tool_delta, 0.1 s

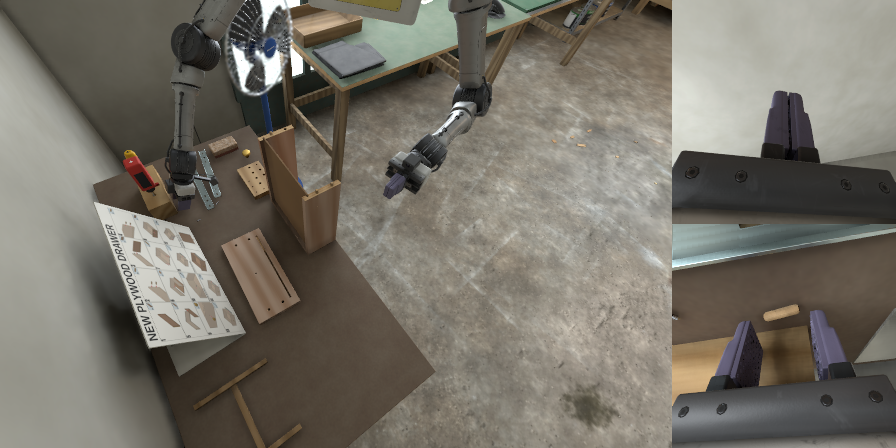R -494 892 637, -31 93 -21, 55 0 -84, 46. L 160 580 464, -65 0 -76, 76 0 -65, 0. Base. Camera 1700, 4 85 53, 100 -5 0

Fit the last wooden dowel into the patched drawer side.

R502500509500500500500 L500500500500500500505 B500500500
